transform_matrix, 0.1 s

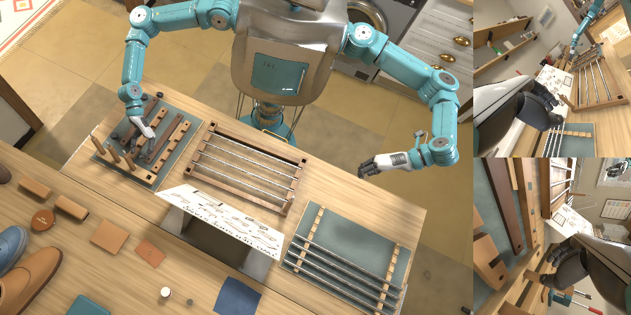R 524 -443 99, 76 -21 -62, 27 96 1, 28, tips 15 25 124, 21 68 125, 4 68 125. L 490 340 282, 10 -28 -95, -33 90 -30, 19, tips 15 -30 124, 21 -64 125, 4 -64 125. Base. Camera 1009 -17 1271, -43 -5 -90, -22 97 5
right matrix: -0.593 0.266 0.760 0.524 0.170 0.964 -0.205 -0.443 -0.787 0.007 -0.617 0.099; gripper: 0.028; thumb: 0.015 0.025 0.124; index: 0.021 0.068 0.125; middle: 0.004 0.068 0.125
left matrix: -0.939 -0.328 0.104 0.490 -0.344 0.895 -0.283 0.340 0.000 -0.301 -0.954 0.282; gripper: 0.019; thumb: 0.015 -0.030 0.124; index: 0.021 -0.064 0.125; middle: 0.004 -0.064 0.125
base: 0.000 0.000 0.000

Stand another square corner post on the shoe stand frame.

right matrix: -0.593 0.269 0.759 0.524 0.169 0.963 -0.209 -0.449 -0.788 0.005 -0.616 0.090; thumb: 0.014 0.026 0.124
left matrix: -0.939 -0.328 0.104 0.490 -0.344 0.895 -0.282 0.340 0.000 -0.301 -0.954 0.282; thumb: 0.015 -0.029 0.124
